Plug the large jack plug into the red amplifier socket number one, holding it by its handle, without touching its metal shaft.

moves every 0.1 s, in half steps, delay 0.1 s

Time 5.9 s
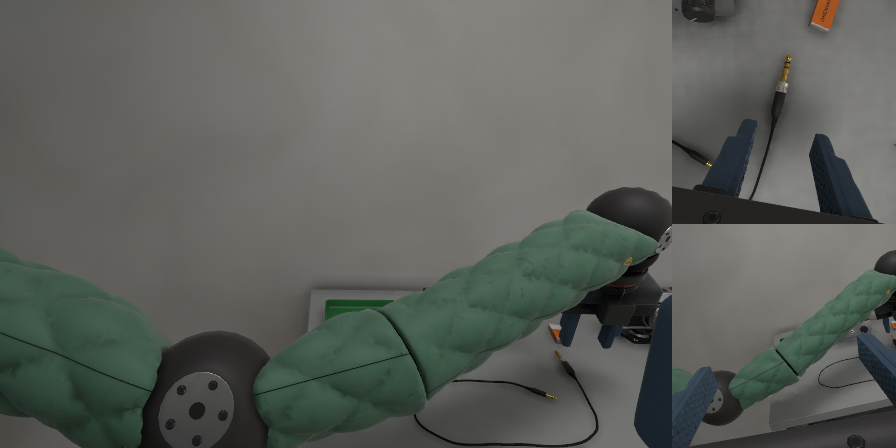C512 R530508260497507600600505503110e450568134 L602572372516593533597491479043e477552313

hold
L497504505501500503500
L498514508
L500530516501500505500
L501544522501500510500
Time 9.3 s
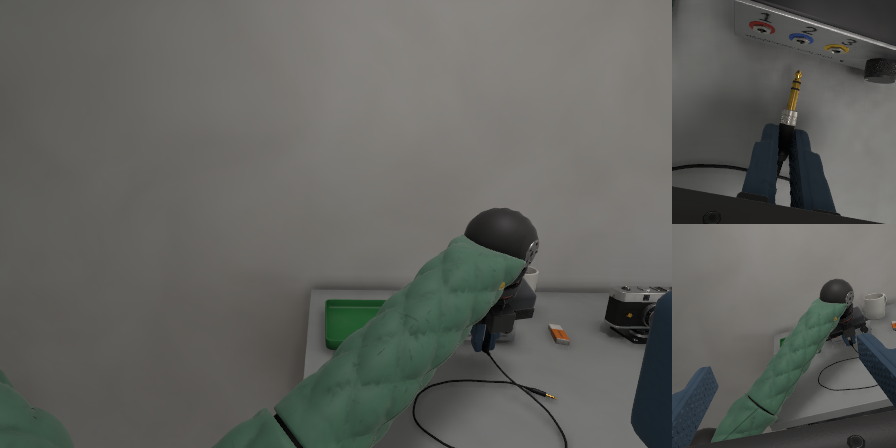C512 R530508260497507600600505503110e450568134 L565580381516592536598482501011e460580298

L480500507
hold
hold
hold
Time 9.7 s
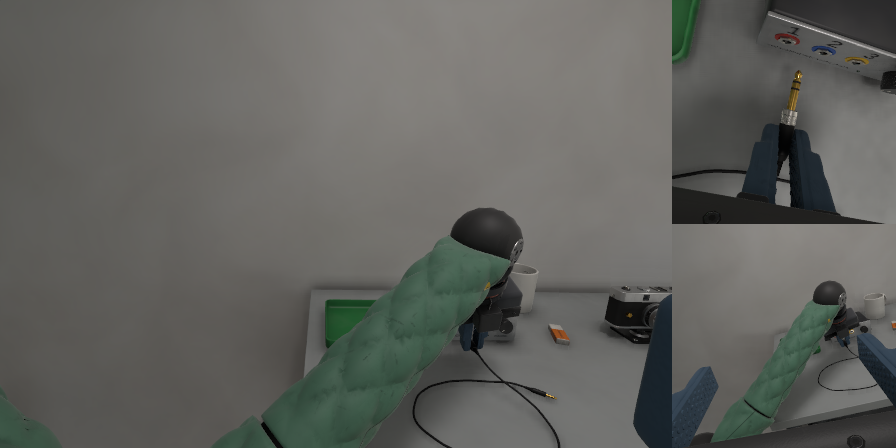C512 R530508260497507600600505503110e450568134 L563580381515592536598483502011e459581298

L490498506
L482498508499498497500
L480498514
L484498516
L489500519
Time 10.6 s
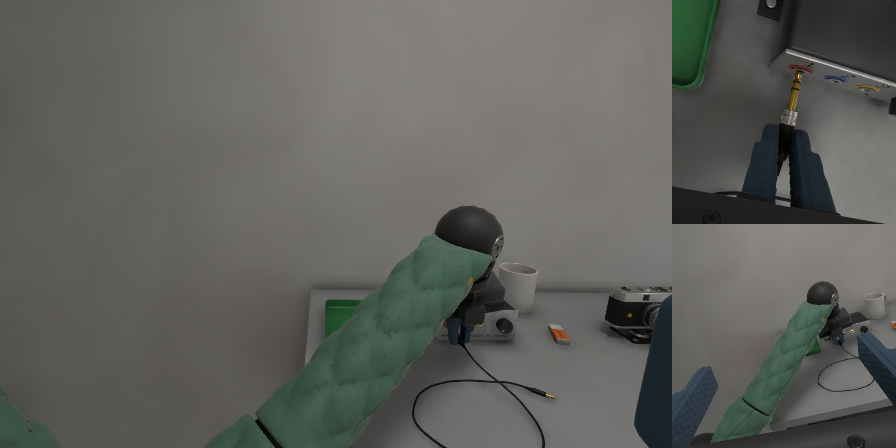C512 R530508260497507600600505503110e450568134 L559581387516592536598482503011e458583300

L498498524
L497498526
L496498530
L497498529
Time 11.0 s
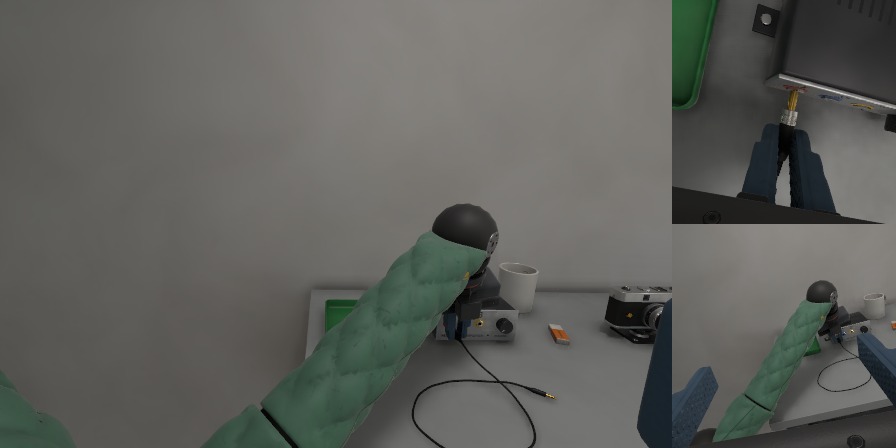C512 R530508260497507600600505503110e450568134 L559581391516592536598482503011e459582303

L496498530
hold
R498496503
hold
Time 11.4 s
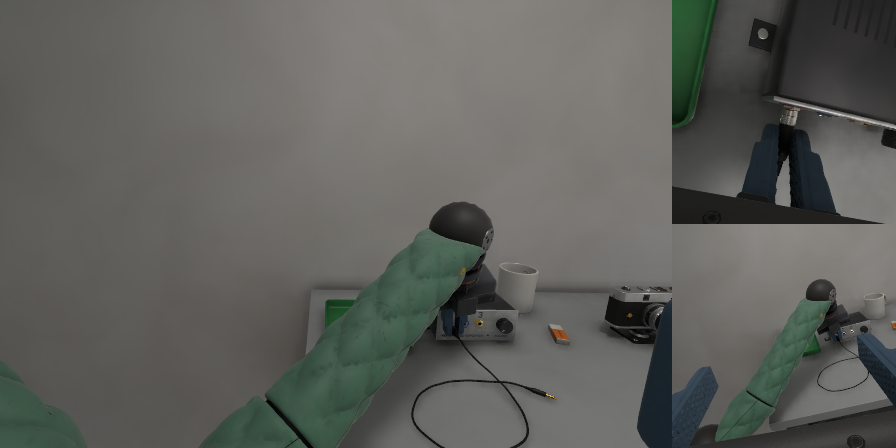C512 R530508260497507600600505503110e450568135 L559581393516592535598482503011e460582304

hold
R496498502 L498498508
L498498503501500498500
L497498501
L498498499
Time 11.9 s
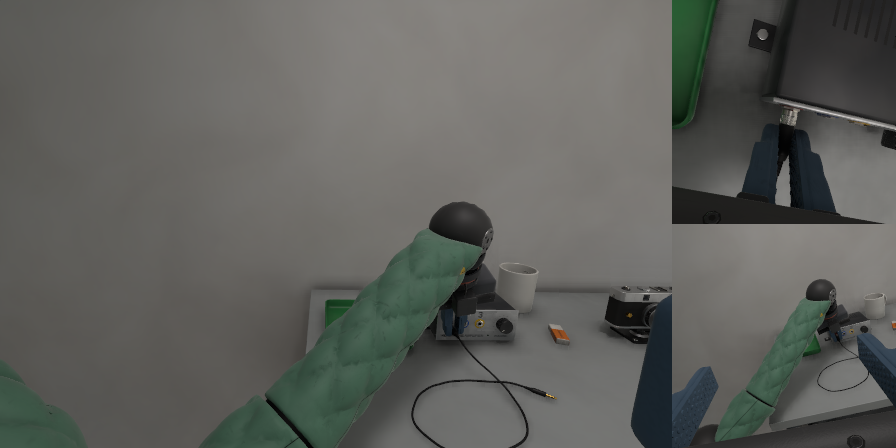C512 R530508261497507600600505503110e450568135 L559581393517592535598481503011e459582304

R497496501
L497496501
hold
hold
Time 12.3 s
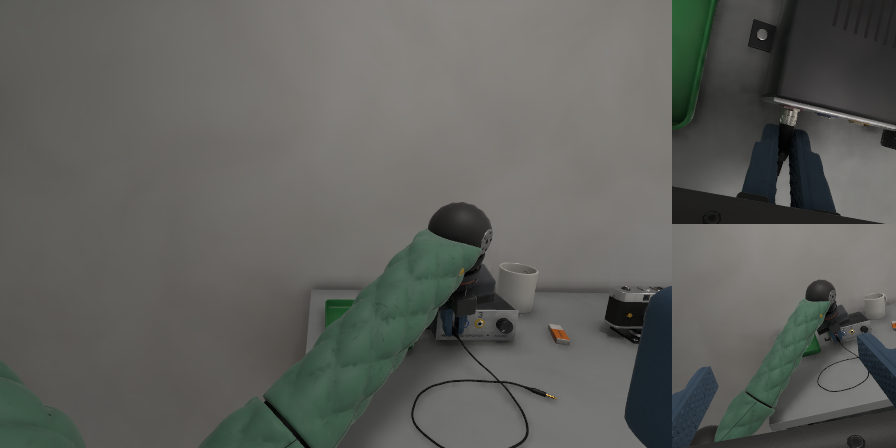C512 R530508260497507600600505503110e450568134 L559581393517592536598481503011e459582304

hold
hold
L498496499500498500540
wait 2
L497498501
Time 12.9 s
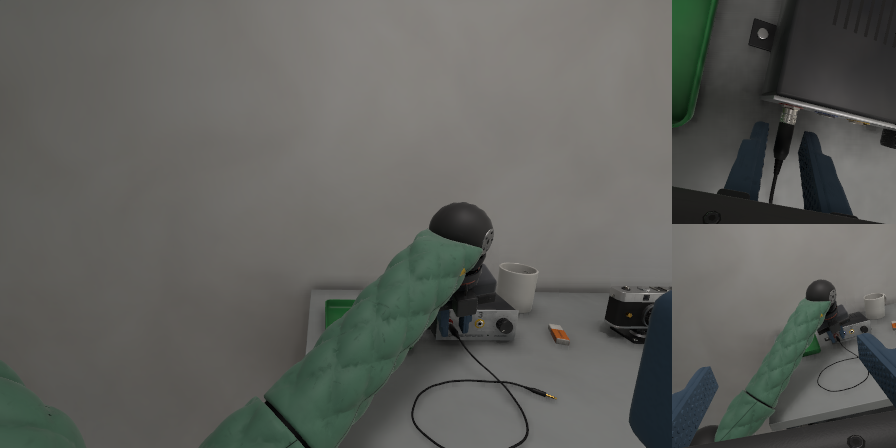C512 R530508260497507600600505503110e450568134 L559580393516592536598481504047e459582303

hold
hold
L497494501
L495486497
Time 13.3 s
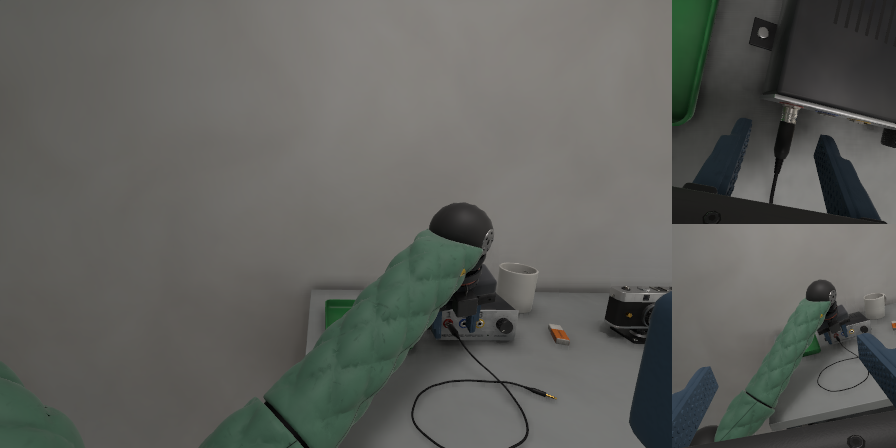C512 R530508260497507600600505503110e450568135 L559580393516592536598481504051e459582303

R497496501 L493474492
L492462486
L490446478
L487434467
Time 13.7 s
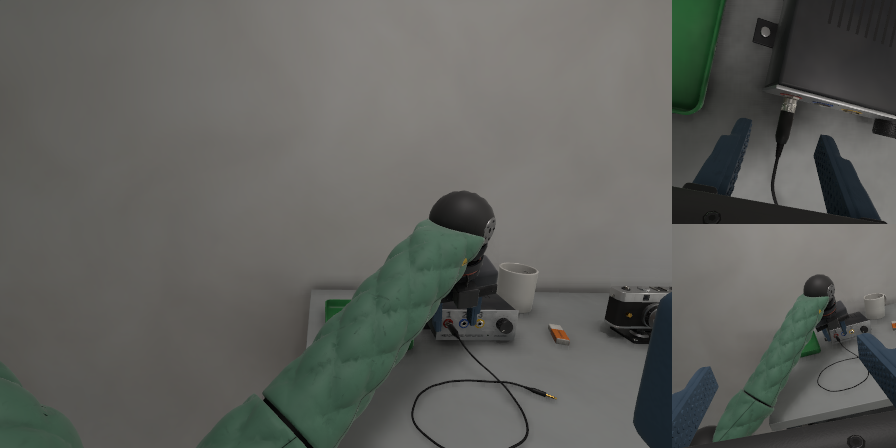C512 R530508260497507600600505503110e450568134 L558573390517592536598481504051e460580301

L486430457
L488428449
L489432452
L489446459
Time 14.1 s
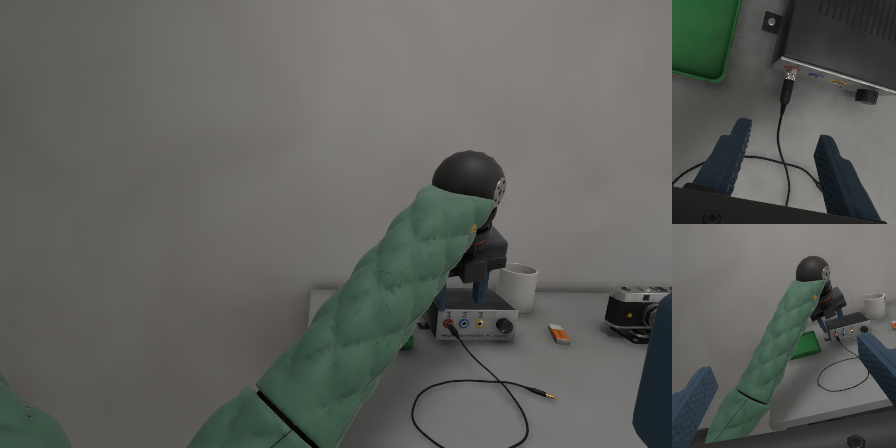C512 R530508260497507600600505503110e450568135 L556559380517592536598481504051e462575295

L491460472
L494472483
L495484493
hold
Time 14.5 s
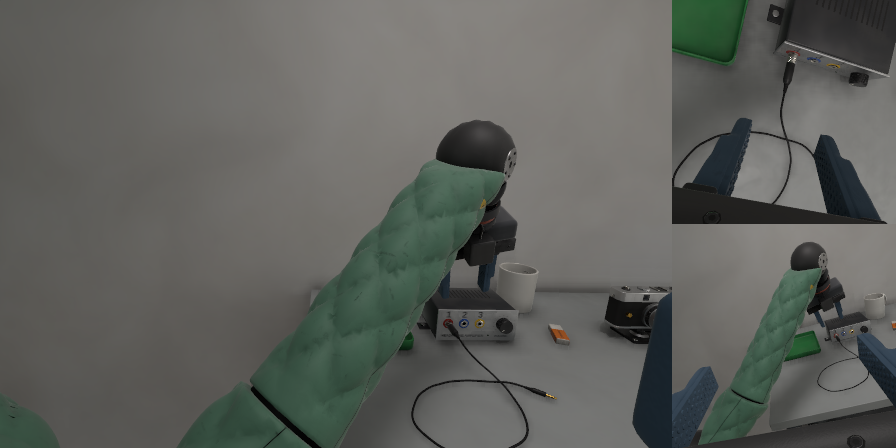C512 R530508260497507600600505503110e450568135 L554553375517592536598481504051e463572292

hold
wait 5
L499496502
hold
hold
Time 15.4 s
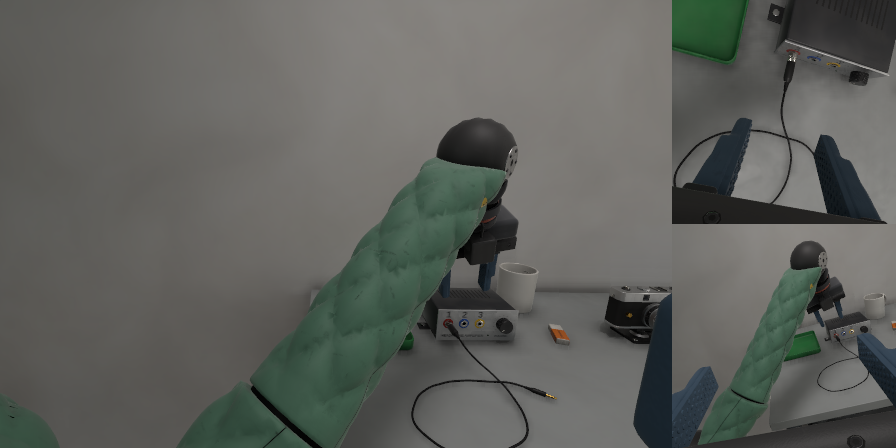C512 R530508260497507600600505503110e450568135 L555553375516592536598481504051e463572292

hold
hold
hold
hold
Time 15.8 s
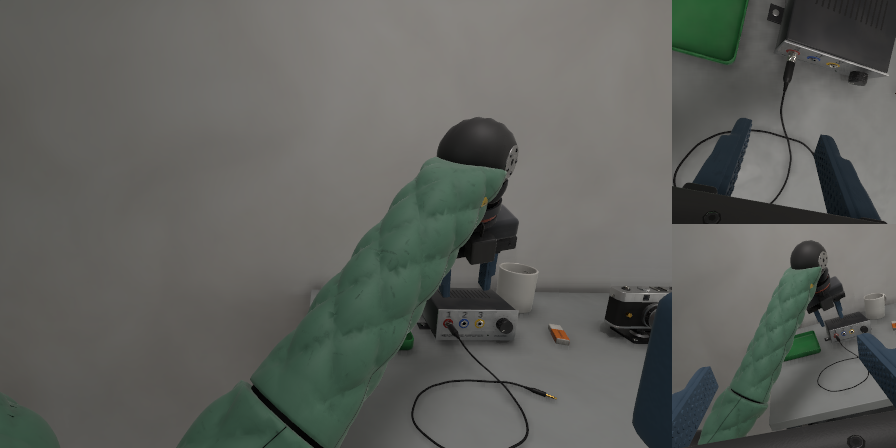C512 R530508260497507600600505503110e450568135 L555553375516592536598481504051e463572292

hold
hold
hold
hold
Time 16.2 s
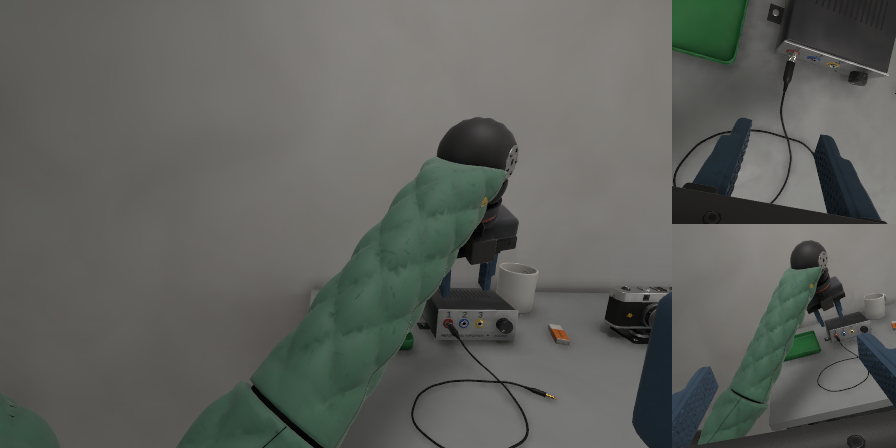C512 R530508260497507600600505503110e450568135 L555553375516592536598481504051e463572292

done
